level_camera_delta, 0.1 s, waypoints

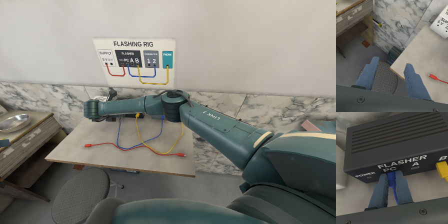R -255 390 477, 7 68 73, 99 1 -10, 15. L -505 275 186, -28 68 68, 92 -1 39, 46. Base. Head -25 39. Camera 439, 0 63 78, 100 0 0

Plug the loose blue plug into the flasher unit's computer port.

R499500496503499501486 L500502503500500500500 B500500500 E503500
